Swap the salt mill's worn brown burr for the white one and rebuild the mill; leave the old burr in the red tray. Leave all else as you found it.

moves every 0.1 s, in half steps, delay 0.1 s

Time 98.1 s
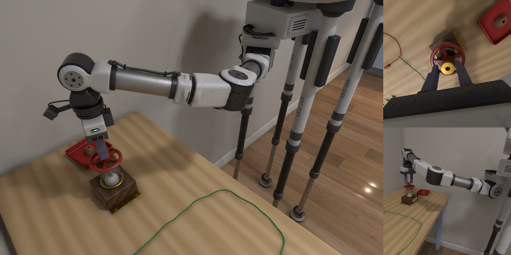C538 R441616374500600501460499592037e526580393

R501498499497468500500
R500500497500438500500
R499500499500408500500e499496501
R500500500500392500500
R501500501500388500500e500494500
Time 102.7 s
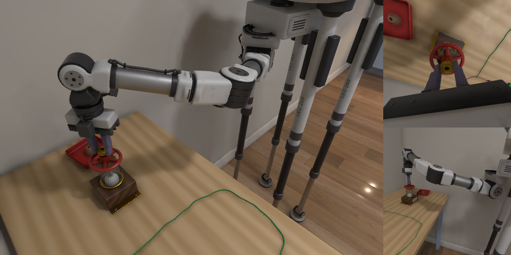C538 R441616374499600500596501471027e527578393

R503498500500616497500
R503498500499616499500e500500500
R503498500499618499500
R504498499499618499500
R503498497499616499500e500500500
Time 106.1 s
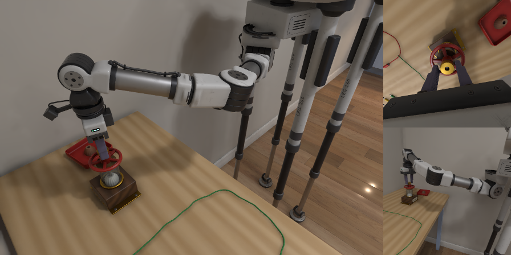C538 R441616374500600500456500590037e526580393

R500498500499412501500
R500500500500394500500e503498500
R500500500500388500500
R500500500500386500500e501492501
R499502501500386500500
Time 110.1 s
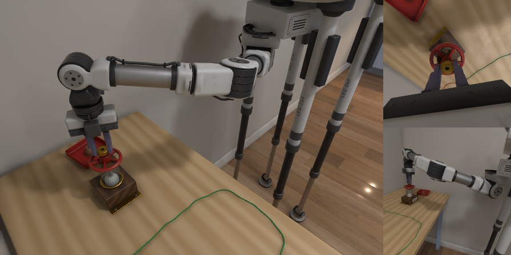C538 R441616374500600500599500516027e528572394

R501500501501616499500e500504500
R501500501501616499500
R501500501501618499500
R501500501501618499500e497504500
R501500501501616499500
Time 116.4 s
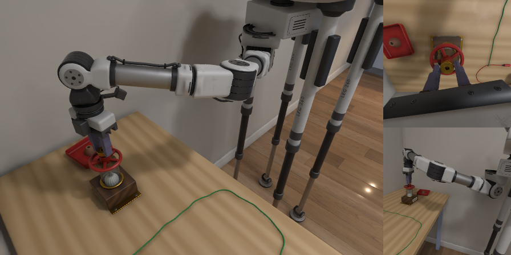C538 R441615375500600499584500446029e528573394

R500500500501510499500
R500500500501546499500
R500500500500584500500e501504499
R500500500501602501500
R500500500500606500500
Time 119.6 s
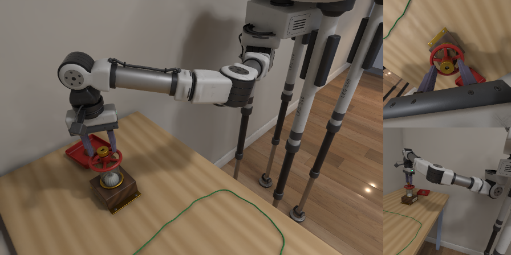C538 R441615374500600500404500474048e527577393

hold
R500490500
R501472501499502501500
R503460503497508503540
R506462506494518508540
R507472507490528513540
R513480510483540517540e558492482
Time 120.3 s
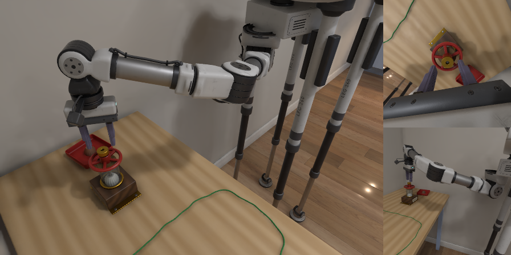C538 R441609375497600498402496480048e529575393

R516480513477550520540e569496479
R518478516470560521540e581500479
R518478518465564521531e583502482
R520478520460564520500
R520476520460558517500
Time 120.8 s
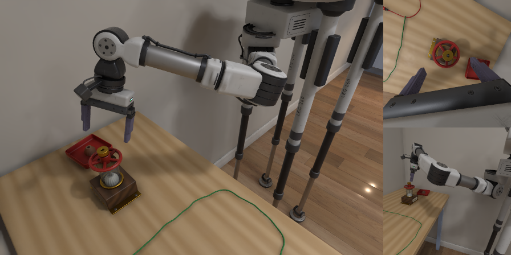C538 R445603378475595482406480528108e546574388

R518478518463550514500
R523480520467540510500
R531482525473530507500
R535484530482520504500e548492503
R531488528492510503500
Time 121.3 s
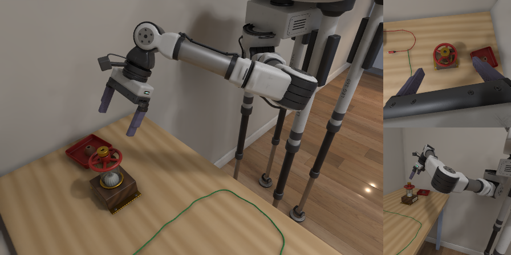C538 R451597384454583468429487569110e563576386

R523494520497504500500
R513498510
hold
hold
hold
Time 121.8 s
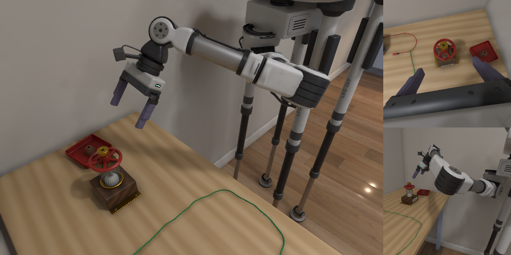C538 R456596388451581467432489573110e569575387

hold
hold
R500502500
hold
hold
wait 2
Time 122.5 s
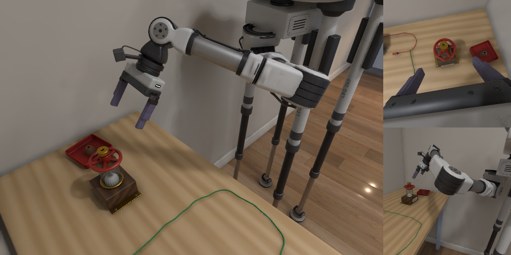C538 R456596388451581467432489573110e569575387

hold
hold
hold
hold
hold
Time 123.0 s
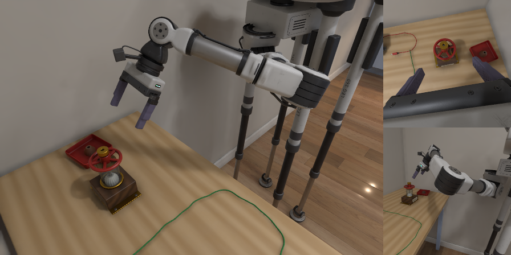C538 R456596388451581467432489573110e569575387

done
